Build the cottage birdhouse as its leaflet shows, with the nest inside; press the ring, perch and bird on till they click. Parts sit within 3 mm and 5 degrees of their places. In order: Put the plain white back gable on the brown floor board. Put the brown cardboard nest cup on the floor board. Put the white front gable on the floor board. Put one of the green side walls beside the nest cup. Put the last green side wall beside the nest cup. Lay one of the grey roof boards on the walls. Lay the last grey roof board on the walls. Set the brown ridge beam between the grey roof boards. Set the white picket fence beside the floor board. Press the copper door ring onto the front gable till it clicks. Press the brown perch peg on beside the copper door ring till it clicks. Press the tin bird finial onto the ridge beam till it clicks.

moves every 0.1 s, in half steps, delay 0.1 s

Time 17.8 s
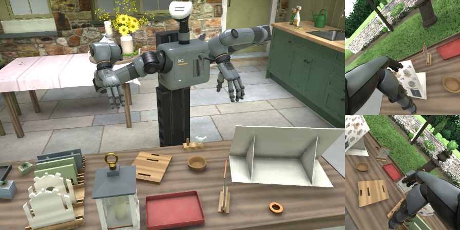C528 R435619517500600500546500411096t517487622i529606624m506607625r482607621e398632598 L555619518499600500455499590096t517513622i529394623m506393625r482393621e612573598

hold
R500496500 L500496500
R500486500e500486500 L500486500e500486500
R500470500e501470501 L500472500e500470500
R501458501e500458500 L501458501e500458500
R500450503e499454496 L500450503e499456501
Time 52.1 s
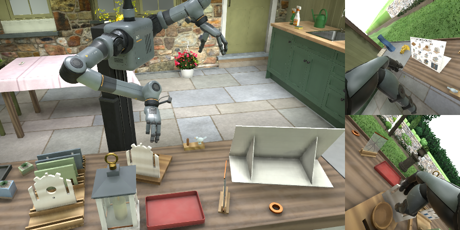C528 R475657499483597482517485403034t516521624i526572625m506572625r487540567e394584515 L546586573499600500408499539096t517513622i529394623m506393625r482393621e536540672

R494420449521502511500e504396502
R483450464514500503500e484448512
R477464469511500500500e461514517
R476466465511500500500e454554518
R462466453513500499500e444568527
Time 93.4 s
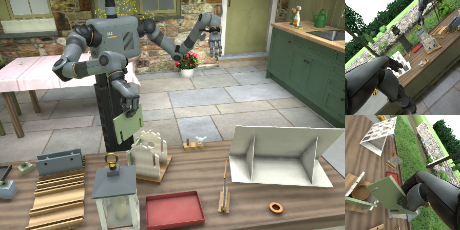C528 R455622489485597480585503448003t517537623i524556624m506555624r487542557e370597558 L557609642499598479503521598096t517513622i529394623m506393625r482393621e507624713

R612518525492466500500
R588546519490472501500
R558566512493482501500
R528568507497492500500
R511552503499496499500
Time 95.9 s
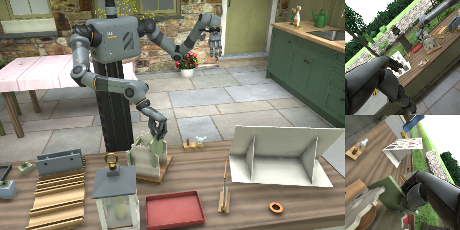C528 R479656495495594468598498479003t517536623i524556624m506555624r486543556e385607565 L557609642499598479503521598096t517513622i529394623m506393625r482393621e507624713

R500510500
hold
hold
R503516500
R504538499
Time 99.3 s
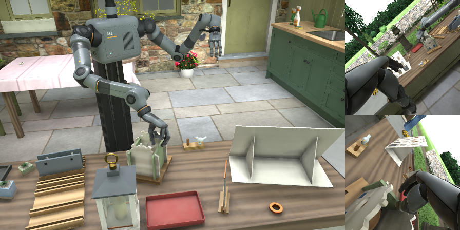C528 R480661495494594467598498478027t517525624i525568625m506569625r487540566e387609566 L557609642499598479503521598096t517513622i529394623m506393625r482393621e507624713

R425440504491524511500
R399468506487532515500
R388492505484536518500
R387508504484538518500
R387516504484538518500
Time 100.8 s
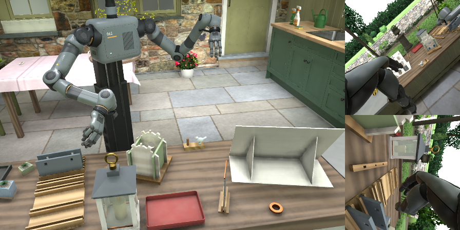C528 R396661496428563471539502408030t517523624i526570625m506570624r487540566e343616575 L557609642499598479503521598096t517513622i529394623m506393625r482393621e507624713

R457516501494514508500
R482508501
R496502501499502501500
R500500500e500494494
hold
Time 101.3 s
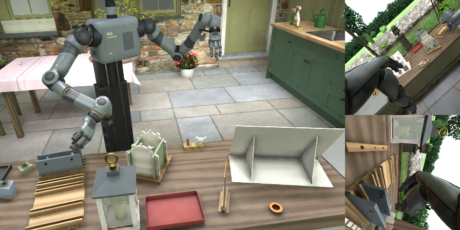C528 R386665497421557477528499404030t517523624i526570625m506570624r487540566e342617577 L557609642499598479503521598096t517513622i529394623m506393625r482393621e507624713

hold
hold
hold
hold
R501520501
R501542501
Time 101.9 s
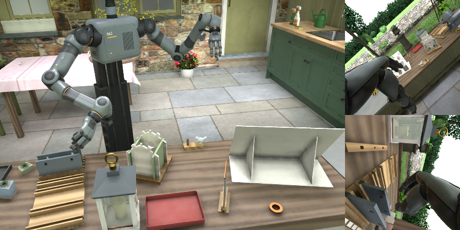C528 R386665496421557477528499404030t517523624i526570625m506570624r487540566e342617576 L557609642499598479503521598096t517513622i529394623m506393625r482393621e507624713

R501554501501500501500
R501554501
R499554501
R500552500
R500542500
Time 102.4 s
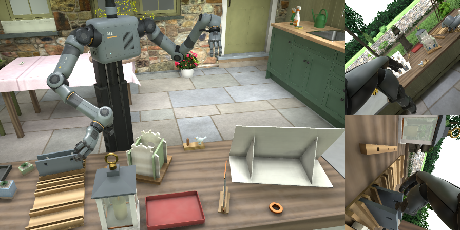C528 R386680497421557478527500404030t517523624i526570625m506570624r487540566e346621578 L557609642499598479503521598096t517513622i529394623m506393625r482393621e507624713

R500530500
R500516500
hold
hold
Rt500505500i500496500m500498500
Rt500507500i499494500m500495500
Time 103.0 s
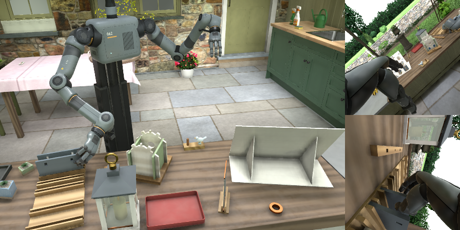C528 R386685497421557477528500404030t517523624i526570625m506570624r487540566e349623579 L557609642499598479503521598096t517513622i529394623m506393625r482393621e507624713

Ri499494500
Rt500505500i499493500m500495500
Rt500505500i499493500m500495500
Rt500505500i499493500m500495500
Rt500505500i499493499m500495500
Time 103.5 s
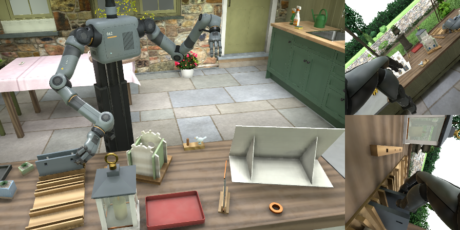C528 R386685497421557477528500404012t517533624i525560625m506562625r487540566e349623579 L557609642499598479503521598096t517513622i529394623m506393625r482393621e507624713

Rt500505500i499493499m500495500
Rt500500499i500498499m500495500
Rt500500499m500495500
Rt501509498i500495499m500498499
Rt502522493i499489496m500494496r500501498
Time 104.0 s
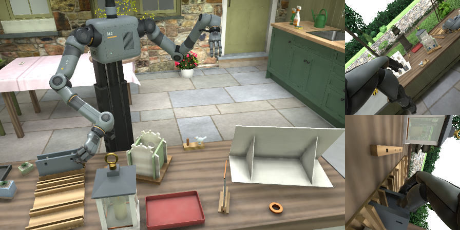C528 R386685497421557477528500404007t517533624i524556625m506556625r487540566e349623579 L557609642499598479503521598096t517513622i529394623m506393625r482393621e507624713

Rt504533486i499483493m500489493r500500497
Rt505535483i498481491m500485491r500500497
R500496500t505534484r500500497
R500482500r500500497
R499466501m500486492r500500497
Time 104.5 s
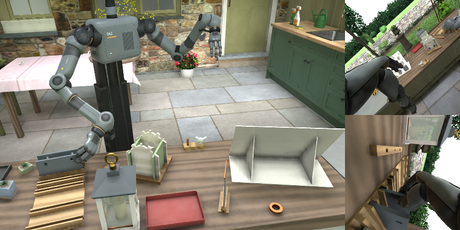C528 R386685497421557477528500404003t516537624i524556625m506556624r487540562e349623579 L557609642499598479503521598096t517513622i529394623m506393625r482393621e507624713

R503454503r500500497
R510448505503496503500
R538450514511486512500r500501498e499482484
R567456523518476519500e518486478
R589454529523470525500e532490476
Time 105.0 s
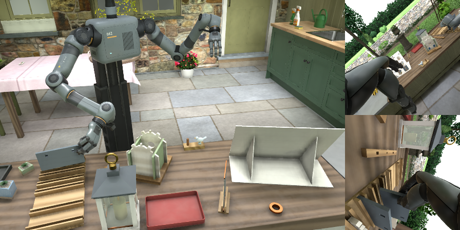C528 R392672499420554474535507407003t516537624i524556625m506556624r487541558e346620577 L557608642499598479503521598096t517513622i529394623m506393625r482393621e507624713

R599452534527466527500t506533484r500501498e542490475
R602452537529464528500
R602454537529462528500
R602456537529462528500
R602458537530462530500
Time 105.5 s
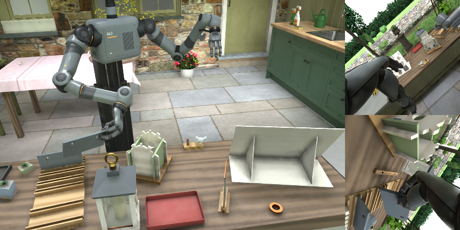C528 R416660507419543459556536426003t516537624i524556625m506556624r487542556e357617571 L557609642499598479503521598096t517513622i529394623m506393625r482393621e507624713

R606462538530462530500
R606466538529462528500
R602478537529462528500e581478488
R593490534526464528500
R577510527522470524500
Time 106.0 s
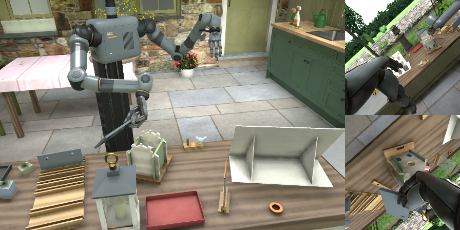C528 R447651518428534439562571467003t516537624i524555625m506556624r487542556e378613567 L557609642499598479503521598096t517513622i529394623m506393625r482393621e507624713

R558528522516478515500
R536534513511486509500
R515528505506492503500
R504516502
R500506500
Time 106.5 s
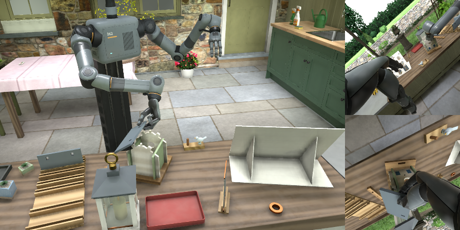C528 R459657522435533432557581485003t516537624i524555625m506556624r487542556e391612569 L557609642499598479503521598096t517513622i529394623m506393625r482393621e507624713

hold
hold
hold
R501506501497500503500
R503512500494502503500
R506514500494502503500
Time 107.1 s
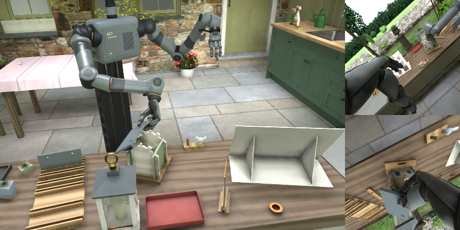C528 R459658522435533432557581484003t516537624i524555625m506556624r487542556e392612570 L557609642499598479503521598096t517513622i529394623m506393625r482393621e507624713

R506512500496502501500
R506510500
R504508499
R504508499
R504508499
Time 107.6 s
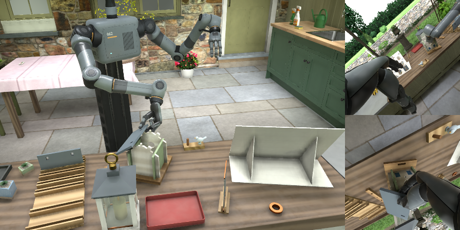C528 R460661522433530432556581481003t516537624i524555625m506556624r487542556e394613571 L557609642499598479503521598096t517513622i529394623m506393625r482393621e507624713

hold
R503504500
hold
hold
hold
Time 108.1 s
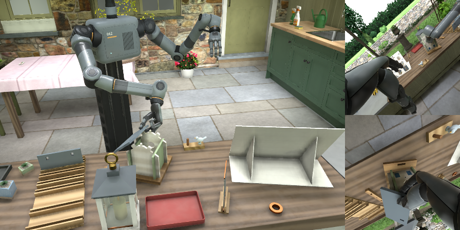C528 R461662522433530432556581480003t517536624i524556625m506555624r487542556e395613572 L557609642499598479503521598096t517513622i529394623m506393625r482393621e507624713

R501502501
R501500504
R501500504
R501502504
R501502501
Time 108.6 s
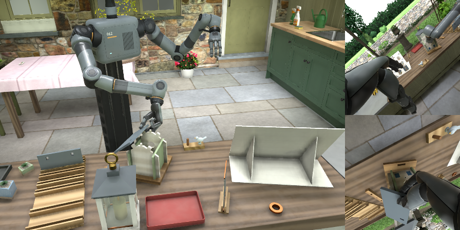C528 R461662523433530432556581481003t517536624i524556625m506555624r487542556e395613571 L557609642499598479503521598096t517513622i529394623m506393625r482393621e507624713

R500502497
R500502494
R500502492
R500502492
R499502493
